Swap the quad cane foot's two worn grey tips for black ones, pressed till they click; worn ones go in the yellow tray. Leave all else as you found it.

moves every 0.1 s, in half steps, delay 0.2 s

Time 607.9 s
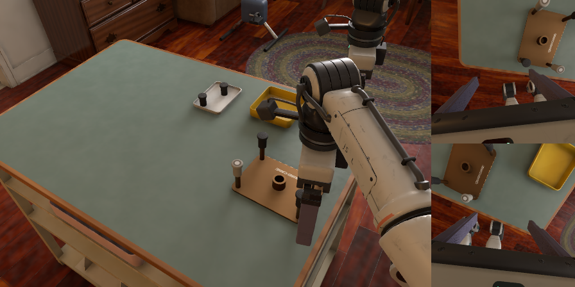C543 R567638418500600500529500596128e616581474 L532639351500600500529500596128e551582279

hold
B505500504
B518500514
B534501527
L496504499 B545502535
R496502499 B548502537
R499500498 B541501532
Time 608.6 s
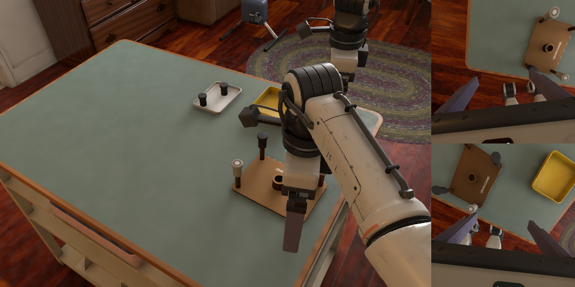C543 R550638415500600500523500597128e595581474 L520639345500600500522500597128e544582275

B527500522
hold
R504498501
hold
hold
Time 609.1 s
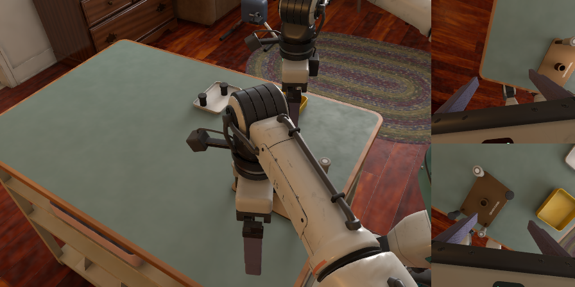C543 R534638411500600500516500599128e574581473 L509639339500600500516500599128e537583271

hold
hold
R498500498500500500460 L504500501500500502460
R480504490500496500460 L521504512503504507460
R459506477500490500460 L538506527507510513460
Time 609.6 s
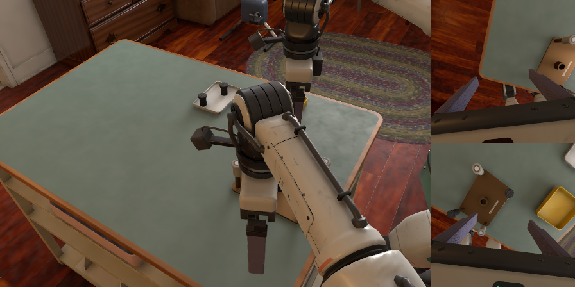C543 R534638411500600500516500599128e575581473 L509639340500600500516500599128e538582271

R441508467500486500500 L551510545508516519500
R427510459500482500500 L554510557510518522460
R421512458500482502500 L547510562513520524460
R421510458501482504500 L534510561513520526460
R429510461498484502460 L528508564513520526460
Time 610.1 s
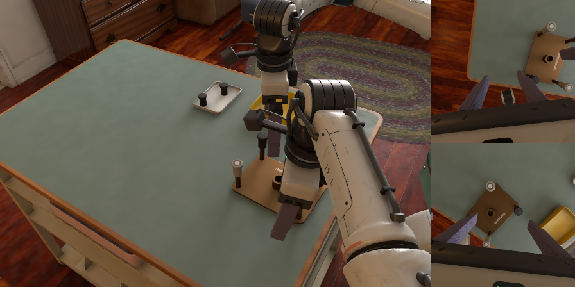C543 R517640402501600500502500600116e563582459 L522641352481598510530496595051e538583271

R438508465498486502460 L525508567511520526468e490492531
R452506474501488504460 L519508570511520526500
R466504484501492504500 L514506571513520526500
R482502491 L508506574513520524500
L504508577511520524500
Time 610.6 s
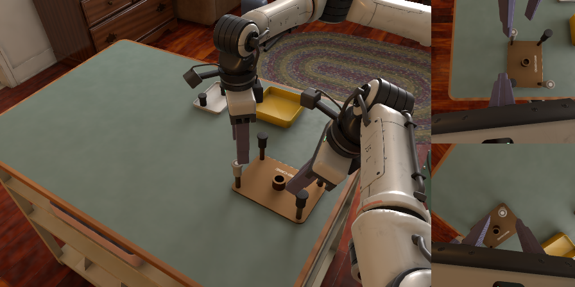C543 R502642394500600500490500600048e556584445 L528643370460588526548496587000e534582280

L497508578510518522500
L490504573510514520500
L487504558509510517500e495506538
L487502539506508511500
L492500520
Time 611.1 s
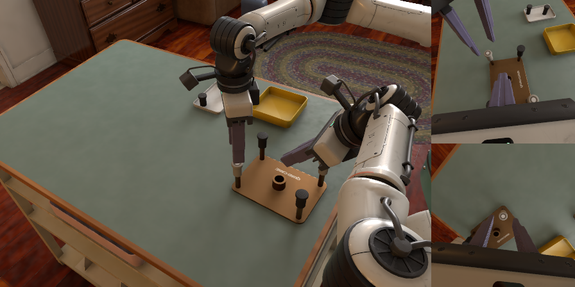C543 R502643393500600500490500599048e556584445 L527645390449576540561499579000e532585294

L497500505500502502500
hold
hold
hold
R500528500 L500538500
R498556500 L500574500
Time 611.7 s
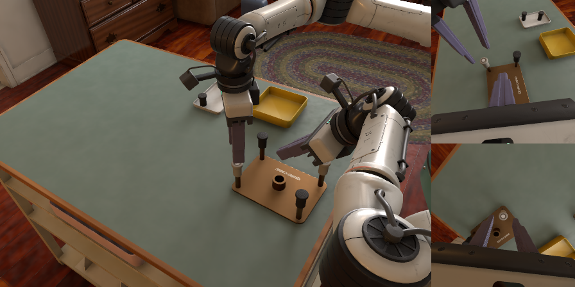C543 R502642393500600500490500599048e556584445 L526645393448574542563500578000e532585296

R498558502 L500576502
R500544500 L500558500e497530507
R502530500 L500542500
R500522500 L500530500
R498514500 L502524500
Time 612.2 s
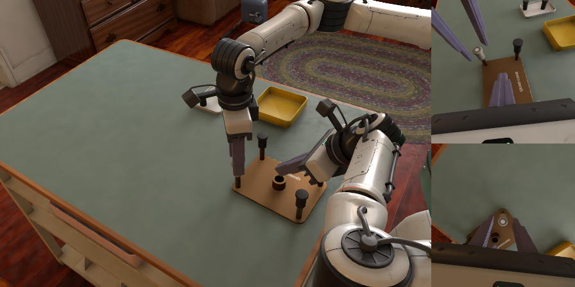C543 R502654393500600500490500599048e555590446 L526661393448574542563500578000e530595297

R500508500500500500460 L502522500
R500504500500500500460 L500524500
R498504500500500498460 L500532500
R498502500
R498502500500500500469
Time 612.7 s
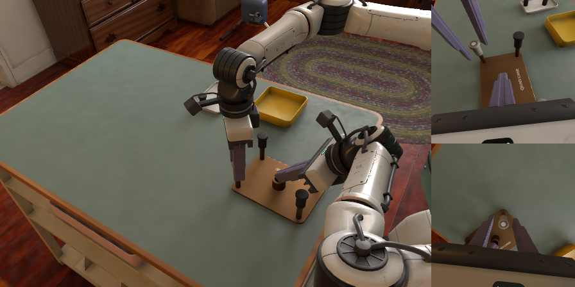C543 R502657393500600500490500599042e555591446 L526664393447573543563500578000e530598298

hold
hold
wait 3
R498494500
R498486500
R498474500
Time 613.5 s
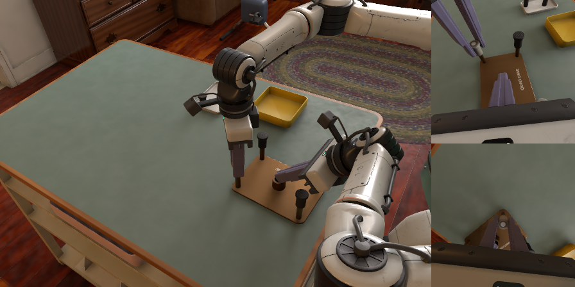C543 R502657393500600501490499599025e555591446 L526664393446572543563501578000e530598298

R498462500
R500454498
R500456498
R498466500
R496472503 L502530498
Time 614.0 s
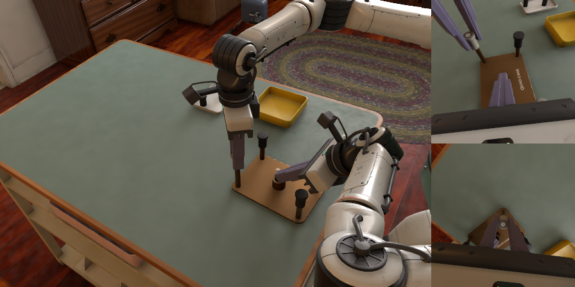C543 R502648393499600500490500599025e555587446 L526664393446572543563501578000e530598298

R498484502
hold
hold
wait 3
R496504503
R494504503
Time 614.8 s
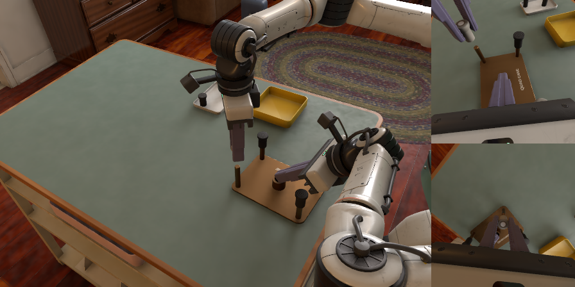C543 R502644393500600500490500599025e555585445 L526664393446572543563501578000e530598298

hold
hold
hold
R501478504
R504456511e510474508
R517456537498502500500e519472533
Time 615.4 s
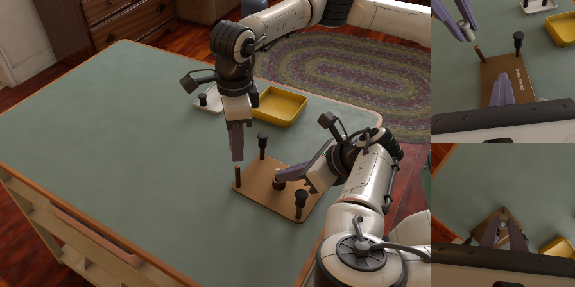C543 R502644394500600501490499599025e556584445 L526664393446572543563501578000e530598298

R530474563500506498500
R537500578500508498500
R540522582500510498500
R540532582500510498500
R540532582500508498500
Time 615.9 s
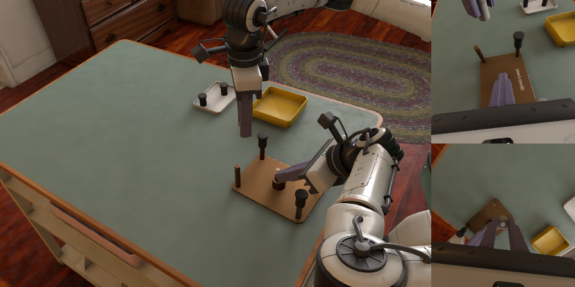C543 R509637408499600500495500600025e565582461 L526664393446572544563501578000e530598298

R542532582500508498500
R540532582502508498500
R540532582502508498500
R540532582500508498500e565514553
R540532582500508498500e568512548
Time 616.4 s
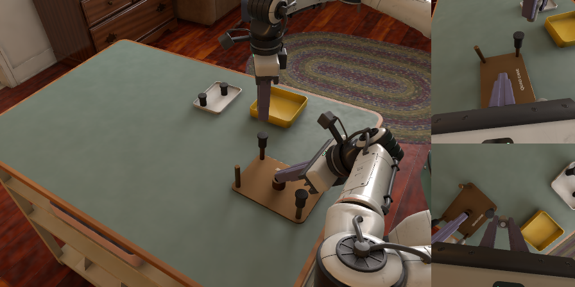C543 R521645430499600500503500600025e580588479 L526664393446572543563501577000e530598298

R540530582500508498500
R540532582502508498500
R540530580502508498500
R536528572500508500500
R530526563500508500500
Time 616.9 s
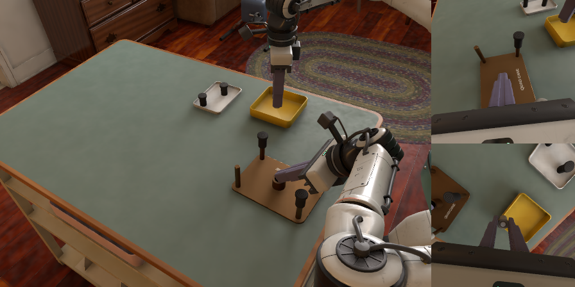C543 R533653452500600500511500599025e600593491 L526664393446572543563501577000e530598298

R522518549
R514512532502502498500
R507508517
hold
hold
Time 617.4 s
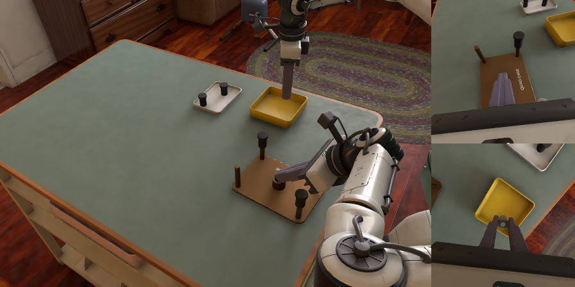C543 R540658466500600500515500599025e610595494 L526664393446572543563501577000e530598298

hold
hold
R498526500
R500548500
R500548500
R500534498
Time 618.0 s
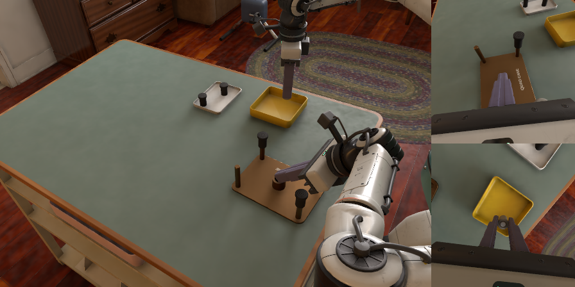C543 R540662466500600500515500599025e610596494 L526664393446572543563501577000e530598298

R498522500
R498514500498502500511
R498508500
R498504500500500500500
hold
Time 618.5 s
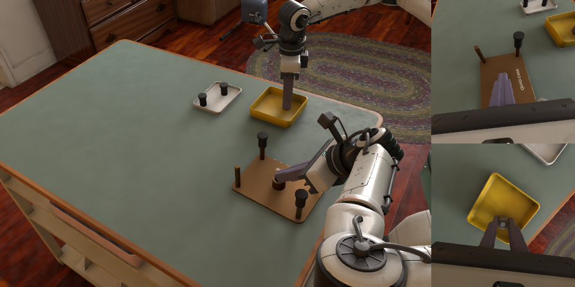C543 R541669466500600500516500599025e610598494 L526664393446572543563501577000e530598298

hold
hold
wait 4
R498478500 L502504498
R499454494500502500500 L500478498
R505448471500512500500e493480497 L500454498499508496500e502462479
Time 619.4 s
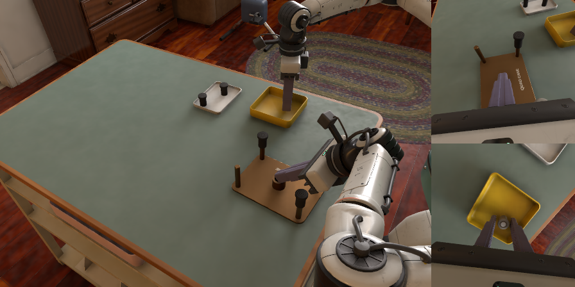C543 R540667466500600500516500599036e610598494 L526664393447573543563501577000e530598298

R509458443500524500512 L500444500502518500500e505458462
R510472425500530500500 L498462500504526499500e506476448
R511480419500532498500 L498480502504532501500e507490442
R511480417500534498500 L498488502504536501500e511490441
R512482416500536500500 L500490502504536501500e513490442
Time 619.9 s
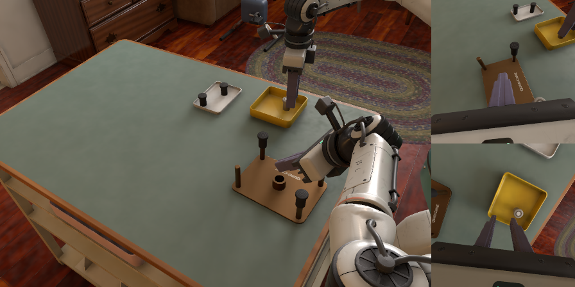C543 R542656450500600500537500593039e604593492 L525654393456573553576499565000e532591287

R512482416498534500500 L500486502504536501500
R512480414498534500500 L500486500504536501500
R512482414498534498500e445476470 L500488500506536501500
R511482417498534498500e447474467 L500488500506536501500
R511482419500536500500e446474463 L502488498505536503500
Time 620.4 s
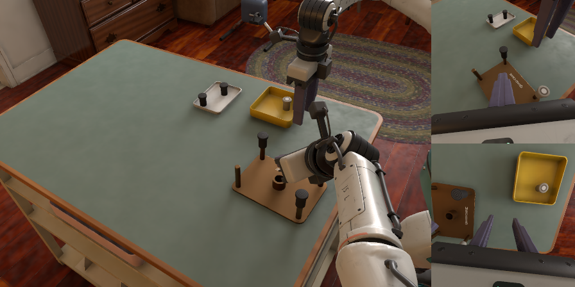C543 R545651427500600500565500576048e591589486 L525651393477570568594498535000e535587274

R512482416500536500500 L500488498505536503500
R510480415498534500500 L500488498505534503500
R511482417498534500500 L500488498505534503500
R510484427498530500500 L502488498504532501500
R510486435498526498500 L502490498504530501500
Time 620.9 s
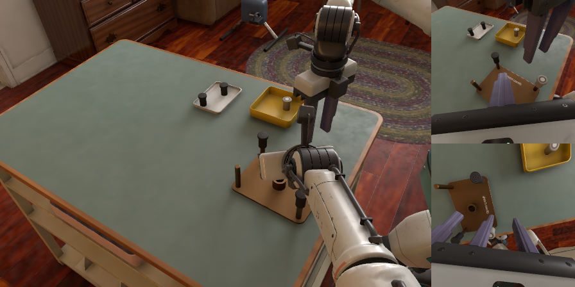C543 R548646404500600501586500551048e575582473 L525647393499566575600499502000e537587269

R507488452498520498500 L504494499502522502500e496526503
R504492467498514500500 L502496500502514502500
R501496484 L502498500500508502500
R501500494500502500500
hold
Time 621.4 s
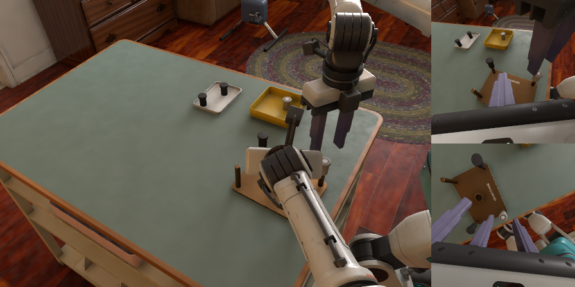C543 R550643392500600500593500536048e568578465 L526645392512564576599500484000e537594269

hold
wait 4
R500498502
hold
R502500500
hold
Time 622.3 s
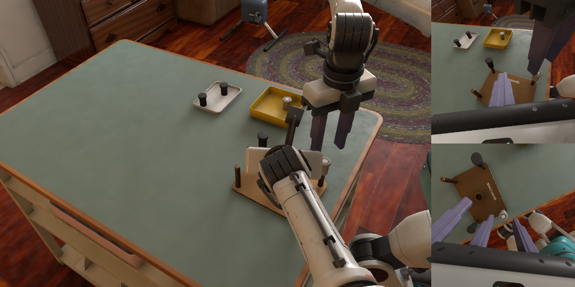C543 R550643392500600500593500536048e568578465 L526645392512564576599501484000e537594269

R500516500 L500520500
R500542500e496514503 L500554502
R500554500e497518505 L500572502
R500548500 L500568500
R500536500 L500550500
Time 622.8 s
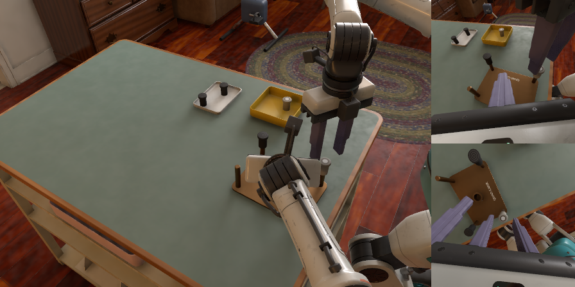C543 R550650392500600500593500536048e568581465 L526655393512564576599500484000e536599270

R502526500 L500534500
R500518500 L500526500
R500510500 L500524500e499508504
R500506500500500500460 L500524500e499506504
R500502500500500500460 L500530498e500514502
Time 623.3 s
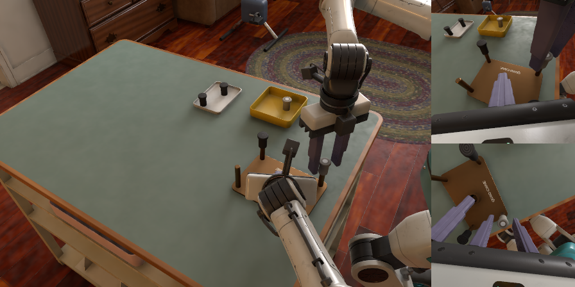C543 R550657392500600500593500536048e567584465 L526664393512564576599501484000e536604271

R498502500500500500460 L500534498498500498500e499516506
R498502500500500500460 Le499508504
hold
hold
hold
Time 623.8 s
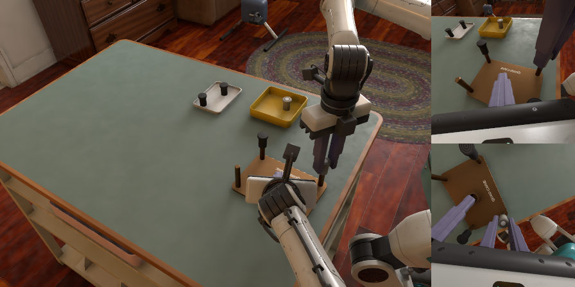C543 R550657391500600500593500536025e566584465 L526664393512562578599501484000e536605270

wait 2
R498494502
R498486502
R498474502
R500464500
R500456500
R500456500
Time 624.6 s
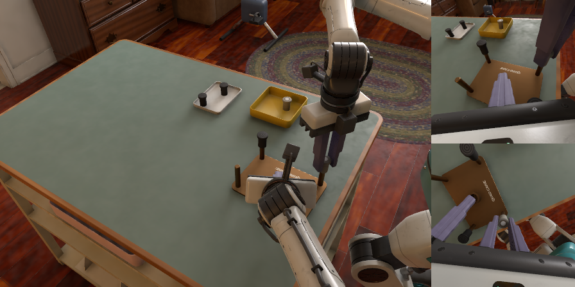C543 R550654392500600501593500536025e567583465 L526664393512562578599501484000e536605270

R498462500
R496468501
R496480501
hold
hold
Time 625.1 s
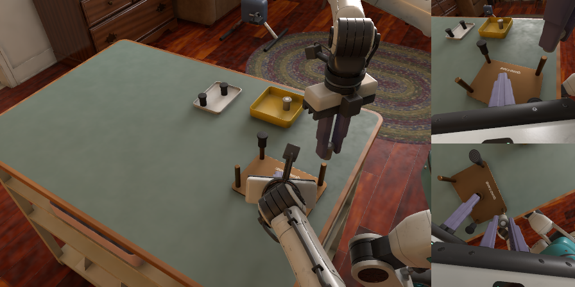C543 R551644392500600500593500536025e568578465 L526664393512562578599501484000e536605270

hold
hold
hold
R494502501
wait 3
R489506527 L501508496
R480512555 L501480496
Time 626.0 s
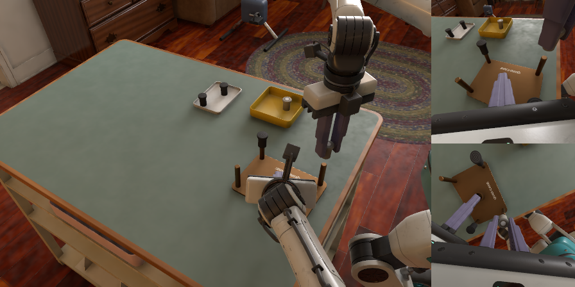C543 R550644392500600500593500536025e568578464 L526664393512562578599501484000e536605270

R474516578 L500444490
R471516591e554518561 L497414482e506450480
R468518598 L498424456e520460457
R466518600 L495442432500500500540e533478439
R466518598 L494458416500502498540e541496429
